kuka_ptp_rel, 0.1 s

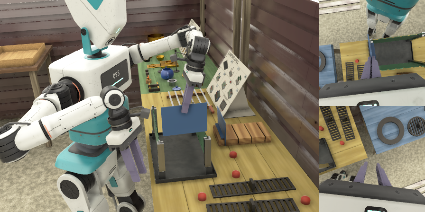R joints 92 78 -74 124 -89 95 45, 404 -339 272, 24 1 -97, 1 -100 0, 34. L joints 108 22 -90 87 -60 95 -82, 415 43 317, -22 -12 -97, -51 86 1, 3. Torso joints 392. Base. Camera 860 -1118 920, -39 82 -43, 91 40 -6

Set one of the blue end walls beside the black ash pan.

R: PTP_REL {A1 0.04, A2 0.05, A3 0.04, A4 -0.08, A5 0.08, A6 0.04, A7 -0.11}
L: PTP_REL {A1 -0.60, A2 -0.24, A3 -0.52, A4 0.30, A5 -0.53, A6 -0.91, A7 0.11}
L: GRIP(0.0)
